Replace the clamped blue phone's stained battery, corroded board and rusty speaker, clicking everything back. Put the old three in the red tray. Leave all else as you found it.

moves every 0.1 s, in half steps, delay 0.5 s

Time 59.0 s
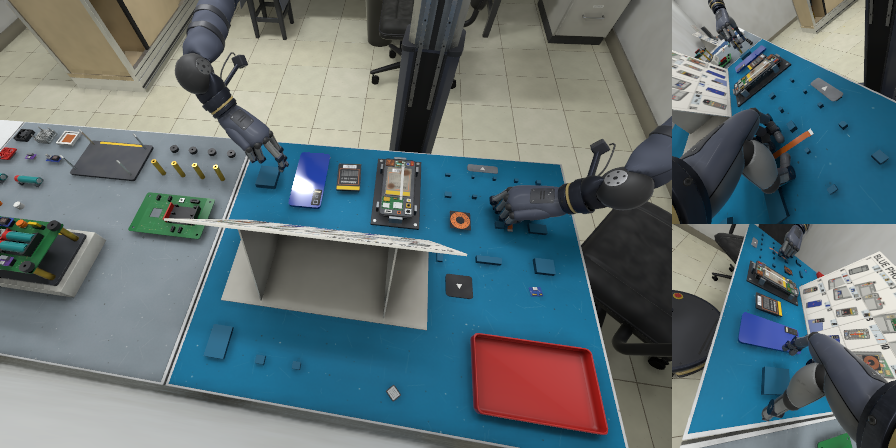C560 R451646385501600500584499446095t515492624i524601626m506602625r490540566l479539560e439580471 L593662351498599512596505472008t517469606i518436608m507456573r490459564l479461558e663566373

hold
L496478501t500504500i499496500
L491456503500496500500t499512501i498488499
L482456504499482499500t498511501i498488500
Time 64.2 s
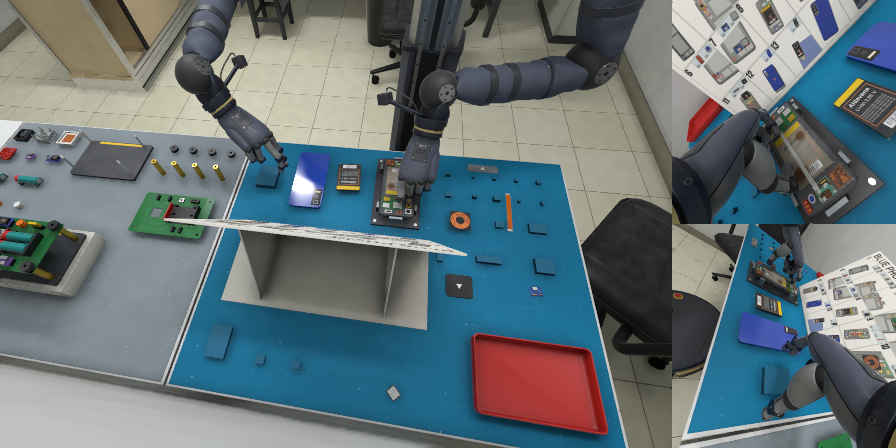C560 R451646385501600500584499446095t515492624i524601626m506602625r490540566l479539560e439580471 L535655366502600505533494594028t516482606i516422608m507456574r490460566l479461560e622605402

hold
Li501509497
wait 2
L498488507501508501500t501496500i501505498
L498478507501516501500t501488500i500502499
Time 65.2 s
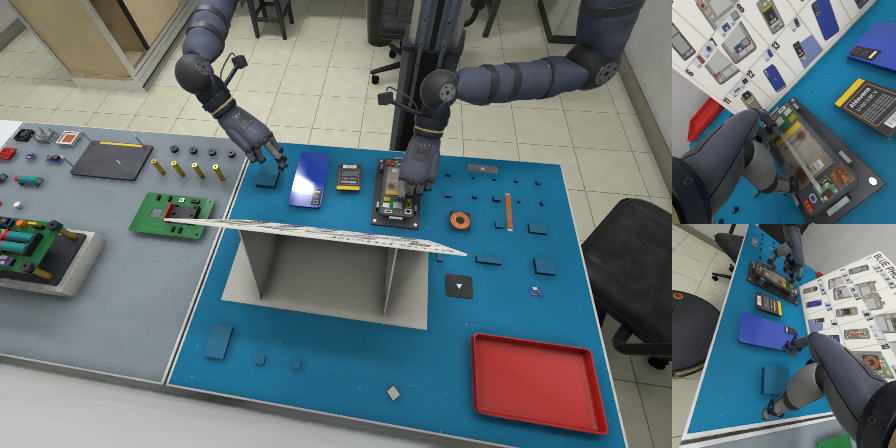C560 R451646385501600500584499446095t515492624i524601626m506602625r490540566l479539560e439580471 L535654365502600506533494594028t516482606i516423608m507456574r490460566l479461560e622605402

L500496500503536503500t500503499i501504499
L500494500503536503500t500497497i502513496m500500498r500500498l500500498
L500494500503536503500t500501500i501507500m500500501r499500500l501500500
L500496500503536503500i501510501
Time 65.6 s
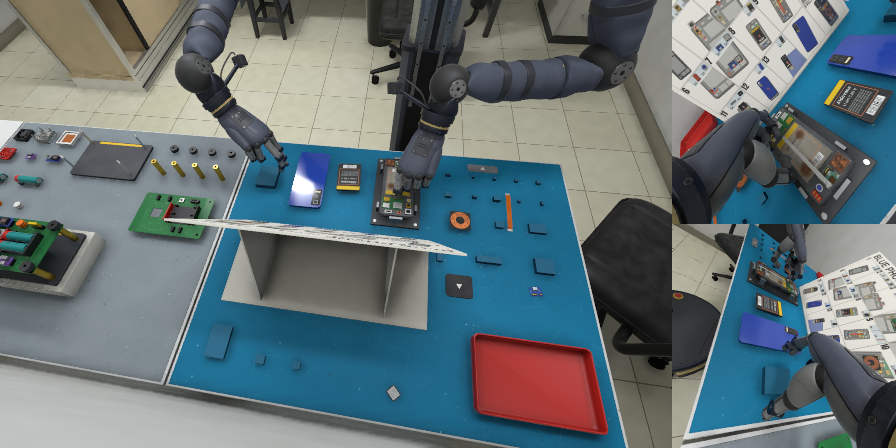C560 R451646385501600500584499446095t515492624i524601626m506602625r490540566l479539560e439580471 L535651367502600506552494585015t517471607i516424608m507456574r490460566l479461560e626603398

L500496500503536503500i500503502r500500501l500500501
L497496500503536503500t500500501i500504501
L499496501503536503500t500498500i500502500
L499496501503534503500t500496498i501505498m500500499l500500499
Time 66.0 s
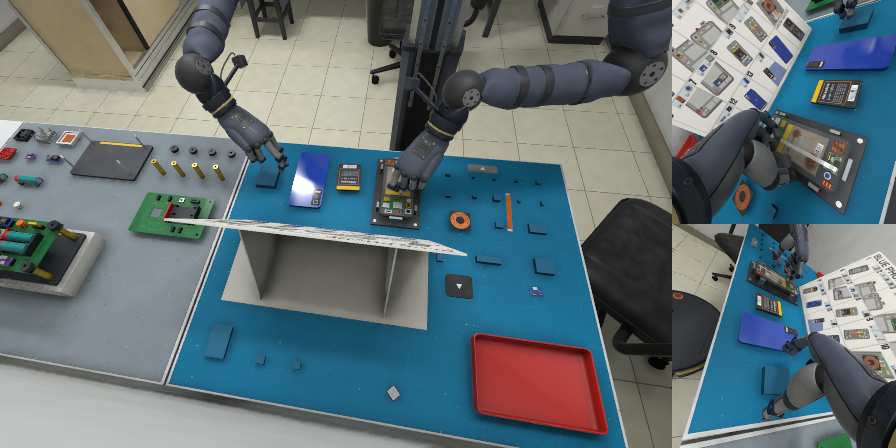C560 R451646385501600500584499446095t515492624i524601626m506602625r490540566l479539560e439581471 L535650367502600507573493568011t517470605i517432606m507456573r490460565l478461559e632599389

L497498503503534503500t501486494i503514493m500500497r500500497l501500498
L497498503503536503500t500498499i500503499m499500500r499500500l501500500
L497500503503536503500t500502502i499496503r500500501
L497500503503536503500i498492504m500500502l500500501
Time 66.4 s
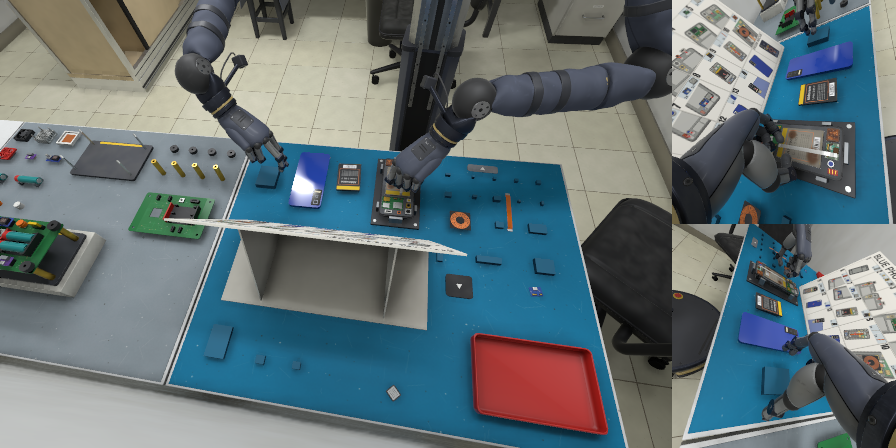C560 R451646385501600500584499446095t515492624i524601626m506602625r490540566l479539560e439581471 L535649367502600508587494548009t518471607i518437608m507457575r490460566l478461560e635594381

L497500503504536502500
L497500503504536502500
L497502503503536503500
L497502503503536503500
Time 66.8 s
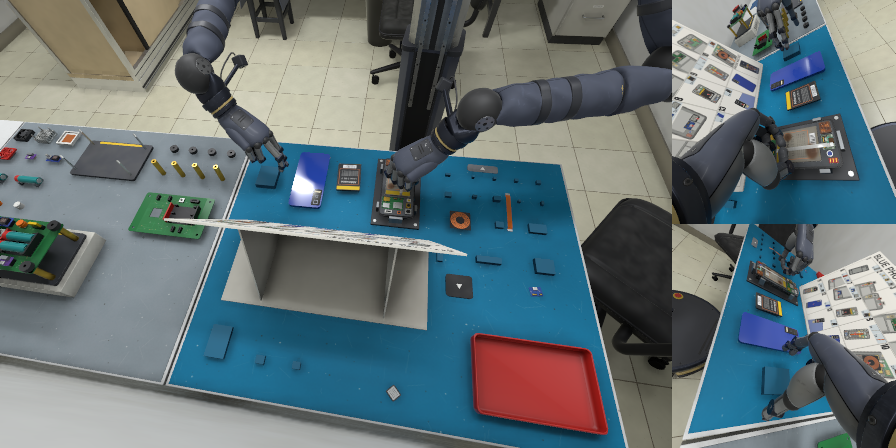C560 R451646385501600500584499446095t515492624i524601626m506602625r490540566l479539560e439581471 L534648367503600509598495519000t518463604i519445605m506457573r490460565l479461559e636589373

L499502501503536503500e479480470
L499504501503534503500
L499510501501528501500
L499516501501520501500
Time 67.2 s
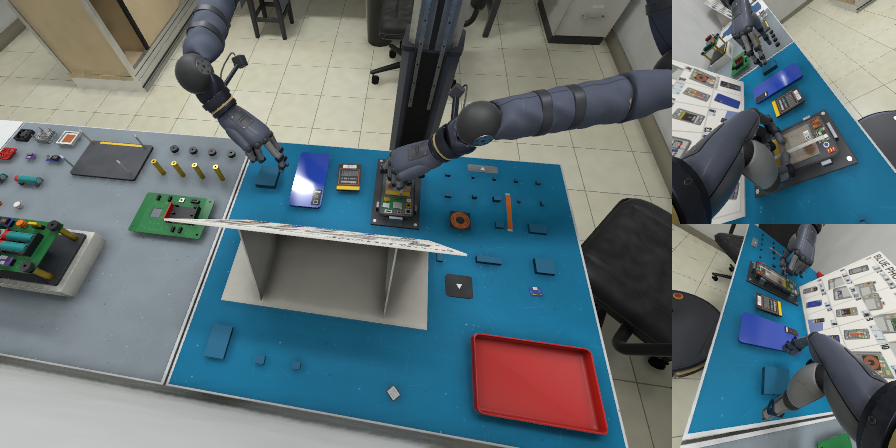C560 R451646385501600500584499446095t515492624i524601626m506602625r490540566l479539560e439581471 L533649368504599510600497492005t518468607i518439608m506457575r490460566l479461560e633584365

L499510501501510501500
hold
hold
hold
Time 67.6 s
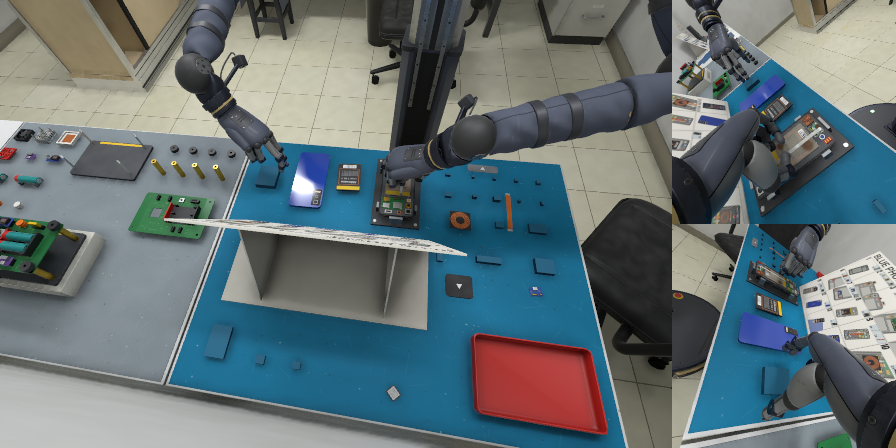C560 R451646385501600500584499446095t515492624i524601626m506602625r490540566l479539560e439580471 L533650369505599511594499467005t518468607i518439608m506457575r490460566l479461560e629580359

hold
L503514509
L502526517
L500524514
L500516506
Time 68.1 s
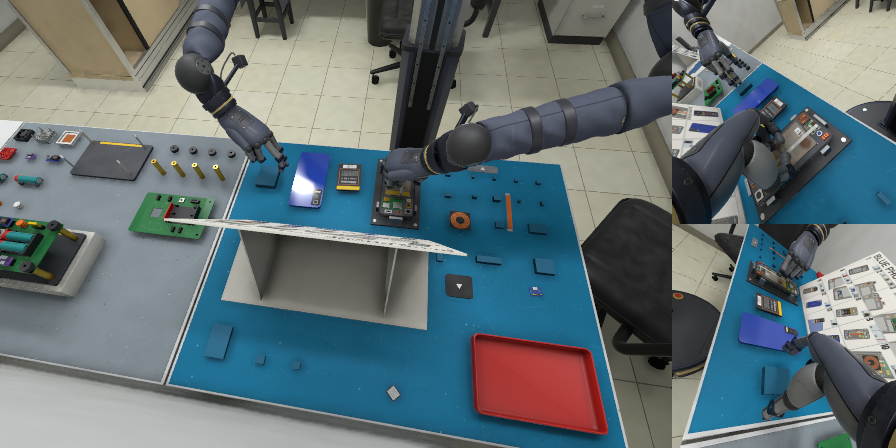C560 R451646385501600500584499446095t515492624i524601626m506602625r490540566l479539560e439581471 L533651369505599511592500460005t518468607i518439608m506457575r490460566l479461560e626580358

L500508500
hold
hold
Lt499495501i500504501
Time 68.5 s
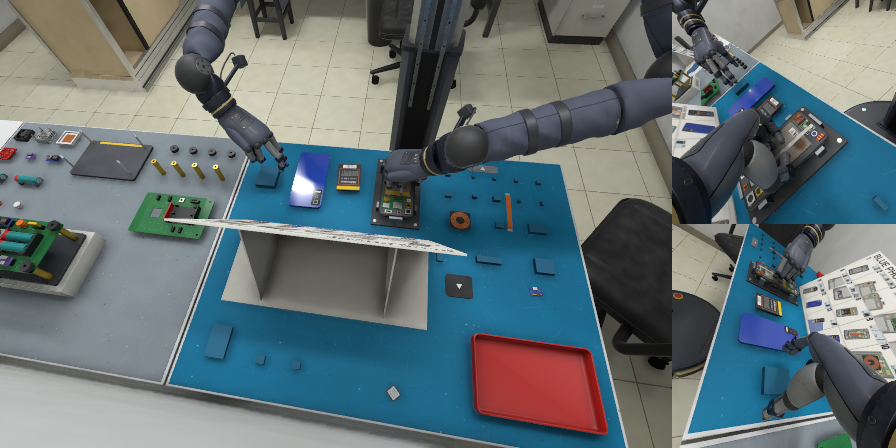C560 R451646385501600500584499446095t515492624i524601626m506602625r490540566l479539560e439581471 L533655371505599511592500460005t518468607i518439608m506457575r490460566l479461560e626582359

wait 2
Lt500498500i500505500
hold
Lt500503500i500505500
Lt500504500i500504500
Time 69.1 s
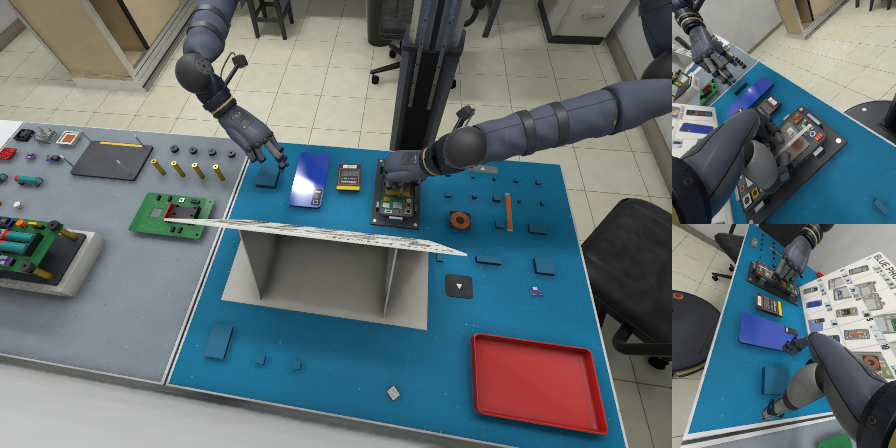C560 R451646385501600500584499446095t515492624i524601626m506602625r490540566l479539560e439581471 L533655371505599511592500460004t518467606i518439607m506457575r490460566l479461560e626582360

Lt500501500i500501500m500500499r500500499
Lt501496499i501503499m500500497r500500497l500500498
Ll501500497
L506502500m500500497r500500497
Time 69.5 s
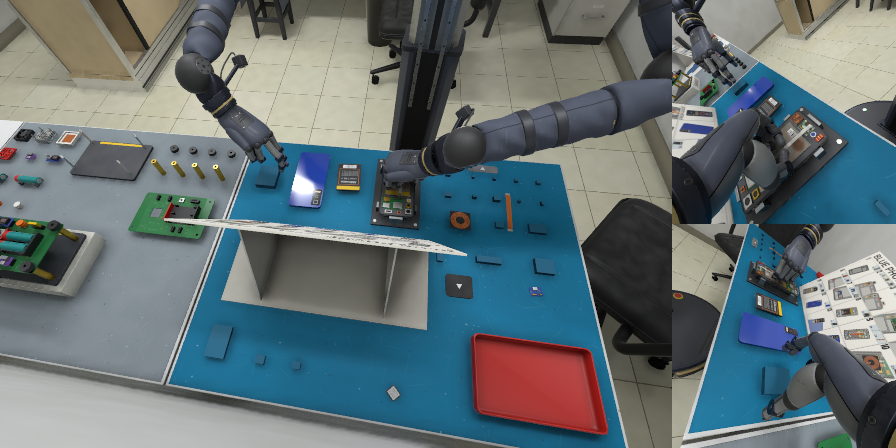C560 R451646385501600500584499446095t515492624i524601626m506602625r490540566l479539560e439581471 L533655371505599511592500460000t517462606i519444607m506457575r490460566l479461560e626582360

L503498500m500500497r500500497l501499497
L501496501i500503499m500500497r500500497
L500496500t500497499m500500497r500500497l500500498
Lm500500497l500500498
